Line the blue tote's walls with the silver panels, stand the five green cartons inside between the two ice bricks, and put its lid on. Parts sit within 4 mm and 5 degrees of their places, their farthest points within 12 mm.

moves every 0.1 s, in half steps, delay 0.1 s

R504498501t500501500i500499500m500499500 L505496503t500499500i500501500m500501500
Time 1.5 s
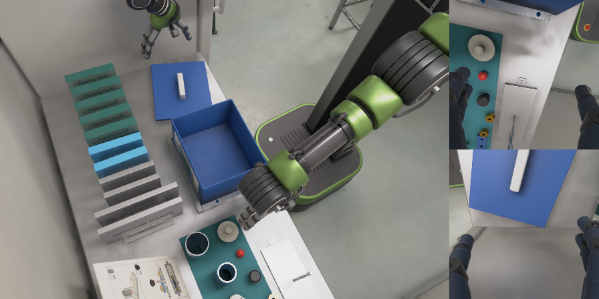C563 R472713444500600500415500448126t500425646i512574647m488574647e534627466 L546713315500600500585500552126t500575645i512426647m488426647e594619353

R502496500500502502500t500509500i500491500m500491500 L500496502498502502500t500491500i500509500m500509500
R499496496499508506500t500512500i500488500m500488500 L494498501495506505500t500488500i500512500m500512500
R495496493497516510500t500511500i500489500m500489500 L484498500489512512500t500489500i500511500m500511500
R490496487498524514500t500510499i500490499m500490499 L474496502484520516500t500489500i500511500m500511500
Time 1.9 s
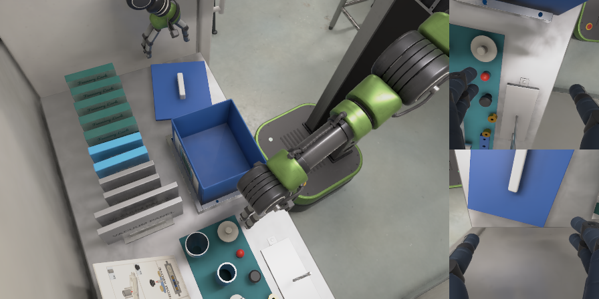C563 R472712444498600500414498450112t500435646i512564647m488564647e534628466 L545713315499600499586502551113t500566646i512436647m488436647e594619353

R488496484496530519500t500511500i500489500m500489500 L466492505481528521500t500489500i500511500m500511500
R487494480497536521500t500511500i500489500m500489500 L463484509479532521500t500489500i500511500m500511500
R489492479495540521500t500512500i500488500m500488500 L463478513477536521500t500489500i500511500m500511500
R489488479493542519500t500511500i500489500m500489500 L466472517477536521500t500489500i500511500m500511500
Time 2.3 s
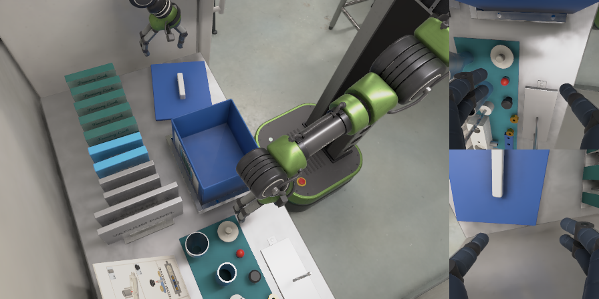C563 R469712440487599499407488466088t500447646i512552647m488552647e537631467 L539712315487598489592516536089t500553646i512448647m488448647e599629361

R493486481492542517500t500511500i500489500m500489500 L469466522478538519500t500489500i500511500m500511500
R495484480492542515500t500511500i500488500m500488500 L473462526480540517500t500489500i500511500m500511500
R500482482492542515500t500512500i500488500m500488500 L476458530482542513500t500489500i500512500m500512500
R502482482492542513500t500511500i500489500m500489500 L476458532481544509500t500488500i500512500m500512500
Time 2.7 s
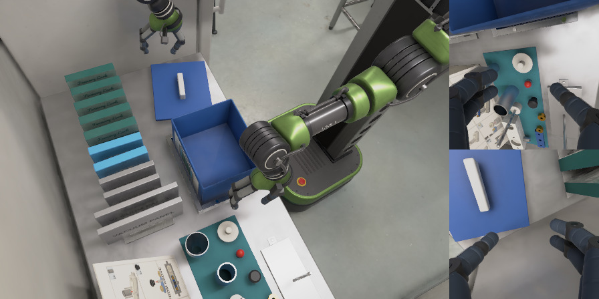C563 R467710437478597500403478490061t500460646i512538647m488538647e541635469 L533706318473594482595530512063t500540646i512460647m488460647e605638369

R506480483489544512500t500507499i500495499m500495499 L476458534483544506500t500496499i500503499m500503499
R508478483489544508500t500503500i500497500m500497500 L479460535484544504500t500488497i500509498m500509498
R512476484489544506500t500506499i500495499m500495499 L481460535486546500500t500496499i500503499m500503499
R516474484488544504500t500512497i500490498m500490498 L481464535486546498500t500489498i500509499m500509499
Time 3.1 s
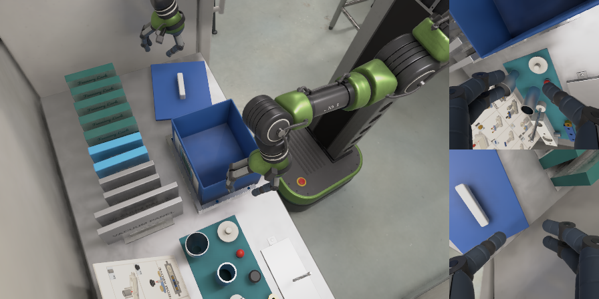C563 R467707434472596501406472517045t500468645i512531646m488531646e546639470 L528699324464591481593533484043t500530644i512470646m488470646e609642375

R520474483486544504500t500504500i500497500m500497500 L478466533487546494500t500502501i500499501m500499501
R524472483486544502500t500497501i500502501m500502501 L478472533489544491500i500499501m500499501
R528470482486542500500 L478474533490544487500
R532470482485542496500 L478476531490544485500
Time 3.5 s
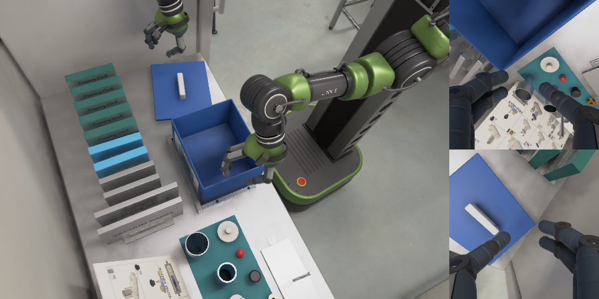C563 R471702431470596502414473542037t500473645i512527646m488527646e551642472 L524694330463592484586527457040t500528645i512472646m488472646e610643379

R536468481483542494500i500501500m500501500 L478480529492544483500
R540466480483542492500 L477482527491544481500
R544464480483542490500 L479484525493542479500
R548462479482540488500 L479484525493542479500
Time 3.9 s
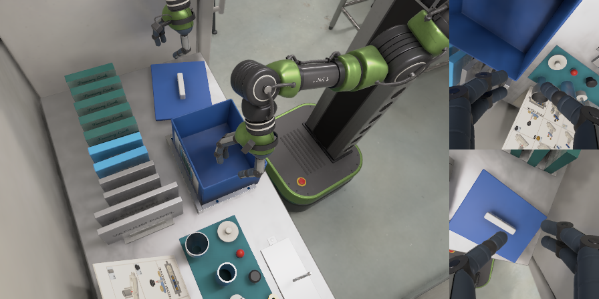C563 R476697428474597500426480565042t500470646i512529647m488529647e556646474 L520691335469594488575516435041t500530645i512471647m488471647e607642381

R552462479482538484500 L481488523495540476500
R552462479482534484500 L481488521495536476500
R546466484484528486500 L484490518495530478500
R537472487486522490500 L488490514496524484500
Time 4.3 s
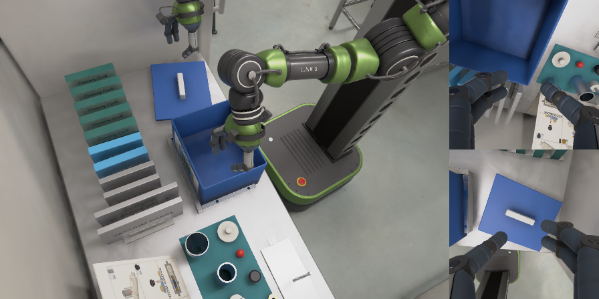C563 R484691424481598495441493581042t500470646i512529647m488529647e562649476 L517689338480598491559504420042t500530645i512471647m488471647e601639382

R523482493491514493500 L495494509499516490500
hold
hold
R504498499
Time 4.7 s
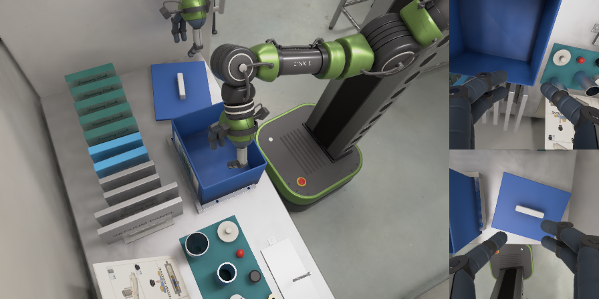C563 R488688422485598491448500585042t500470646i512529647m488529647e565650478 L516688340485599491552500414042t500530645i512471647m488471647e598637383

hold
hold
hold
hold
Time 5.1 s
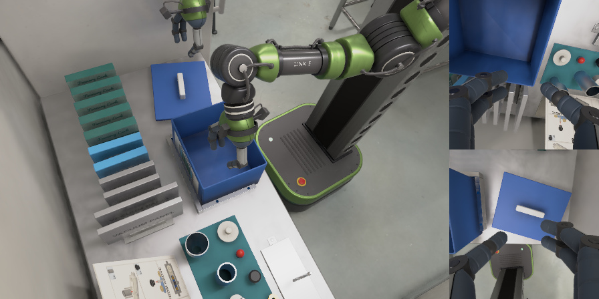C563 R488688422485598491448500585042t500470646i512529647m488529647e565650478 L516688340485599491552500414042t500530645i512471647m488471647e598637383

R504498501 L504496499
R504496501
hold
L504498501
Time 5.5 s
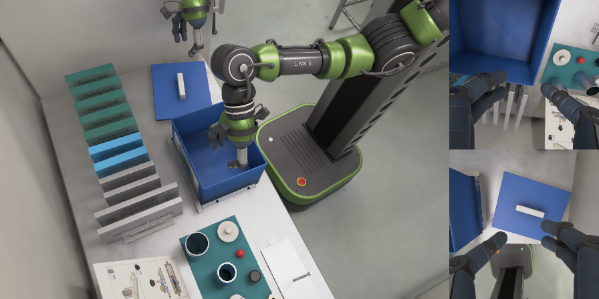C563 R488688422485598491448500585042t500470646i512529647m488529647e565650478 L516688340485599491552500415042t500530645i512471647m488471647e598637383

hold
hold
hold
B501500500
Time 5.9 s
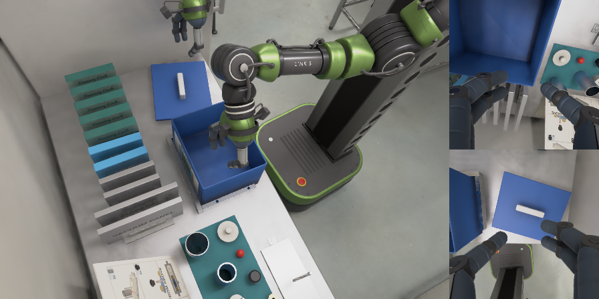C563 R488688423485598491448500585042t500470646i512529647m488529647e565650478 L516688340485599491552500415042t500530645i512471647m488471647e599637383

B506503498
B515507495
B525511492
B534514490
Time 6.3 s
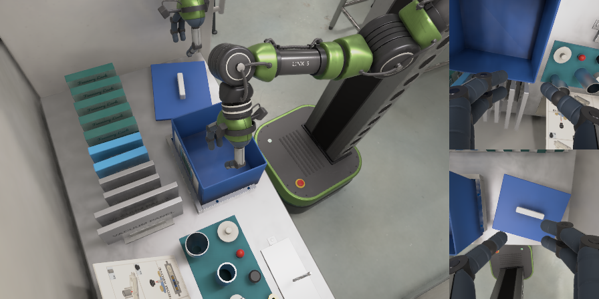C563 R486687421485598491448500586042t500470646i512529647m488529647e564650476 L513687339485598491551500414042t500530645i512471647m488471647e596637381

B541518488
B547520486
B549521485
B549521485
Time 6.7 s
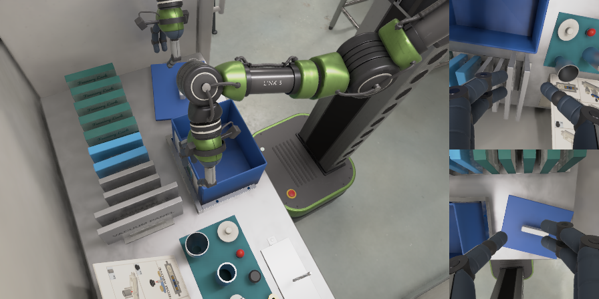C563 R475688412485598492451500587042t500470646i512529647m488529647e554650464 L499688328485599492548500413042t500530645i512471647m488471647e583636368

B546520485
B542518487
B536515489
B528512492
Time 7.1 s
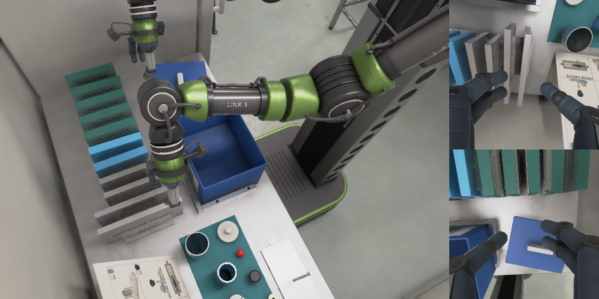C563 R460688400484598492455500589042t500470646i512529647m488529647e542650451 L480688316485599493544500410042t500530645i512471647m488471647e568637353

B518508494
B508503497
hold
hold
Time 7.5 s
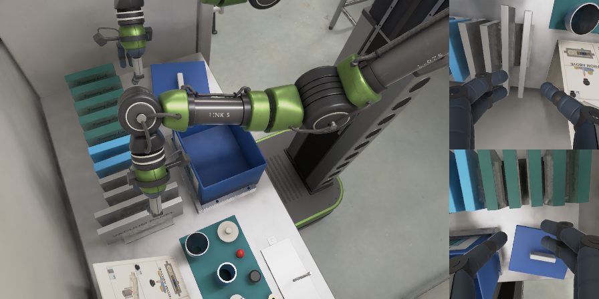C563 R454688397484598493457500590042t500470646i512529647m488529647e537650445 L473688312485599493543501410042t500530645i512471647m488471647e561637347

hold
hold
hold
hold
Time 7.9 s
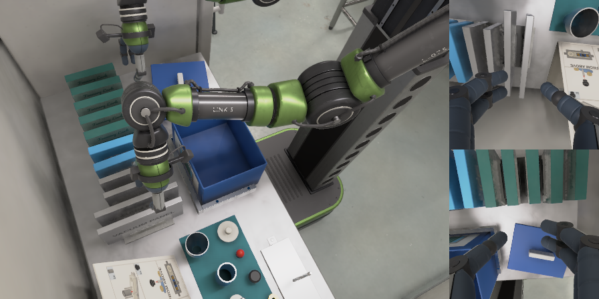C563 R455688398484598492457500590042t500470646i512529647m488529647e537650445 L474687313484598493543500410042t500530645i512471647m488471647e561637347

hold
hold
hold
hold
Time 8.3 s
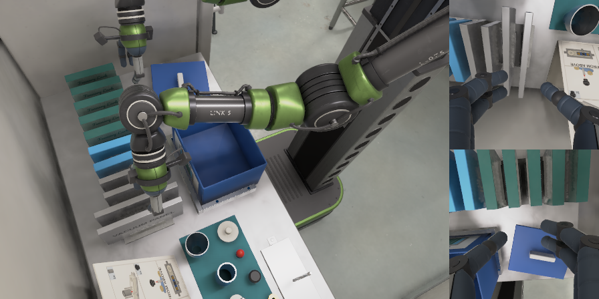C563 R455688398484598493456500590042t500470646i512529647m488529647e537650445 L474688313484599493543500410042t500530645i512471647m488471647e560637347

hold
hold
R502504498 L502504498
R502516500e498516498 L502516500e496514499
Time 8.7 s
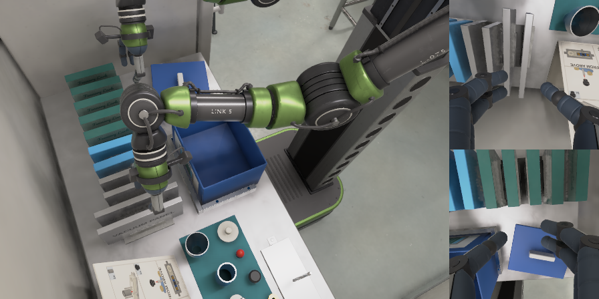C563 R455688398484598493457500590042t500470646i512529647m488529647e537650445 L474688313484599493543500410042t500530645i512471647m488471647e560637347

R504532501e498534498 L504532501e498532498
R504544501e496548499 L504546501e496548499
R502546500e496550499 L504546499e496548499
R502536500e496538499 L502536500e496536499
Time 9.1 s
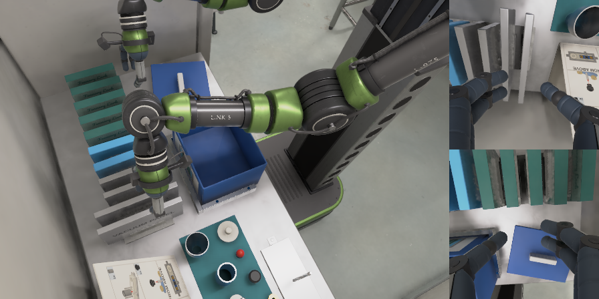C563 R455694398484598493457500590042t500470646i512529647m488529647e537655445 L474694313484599493543500410042t500530645i512471647m488471647e561641347

hold
hold
hold
hold
